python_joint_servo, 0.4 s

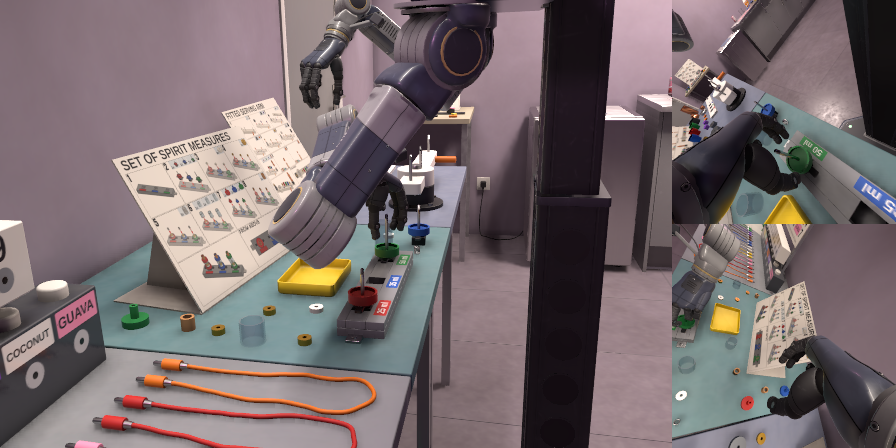R joints 73 72 -52 107 102 -99 -27, 392 -268 313, 0 0 -100, 50 87 0, 54, tips 15 12 124, 24 81 126, 6 81 126, -10 41 66, -22 39 60. L joints 39 44 -102 121 64 -73 -34, 208 -27 92, 0 0 -100, 40 92 0, 54, tips 15 -12 125, 24 -82 125, 7 -82 125, -10 -40 66, -21 -39 60. Torso joints 655. Base. Camera -16 1117 447, 26 -92 -28, -96 -26 -4
right.servo_j([1.268, 1.262, -0.901, 1.861, 1.775, -1.722, -0.467])
right.gripper.move(0.054)
right.move_thumb(0.015, 0.012, 0.124)
right.move_index(0.024, 0.081, 0.126)
right.move_middle(0.006, 0.081, 0.126)
right.move_ring(-0.010, 0.041, 0.066)
right.move_little(-0.022, 0.039, 0.060)
left.servo_j([0.682, 0.762, -1.776, 2.106, 1.118, -1.274, -0.588])
left.gripper.move(0.054)
left.move_thumb(0.015, -0.012, 0.125)
left.move_index(0.024, -0.082, 0.125)
left.move_middle(0.007, -0.082, 0.125)
left.move_ring(-0.010, -0.040, 0.066)
left.move_little(-0.021, -0.039, 0.060)
torso.move(0.655)
base.move(0.000, 0.000, 0.000)

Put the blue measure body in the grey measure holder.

right.move_index(0.024, 0.082, 0.126)
right.move_middle(0.006, 0.081, 0.125)
right.move_ring(-0.010, 0.041, 0.065)
right.move_little(-0.021, 0.040, 0.059)
left.servo_j([0.510, 0.837, -1.551, 2.148, 1.238, -1.388, -0.490])
left.gripper.move(0.060)
left.move_thumb(0.015, -0.009, 0.125)
left.move_index(0.024, -0.085, 0.125)
left.move_middle(0.007, -0.085, 0.125)
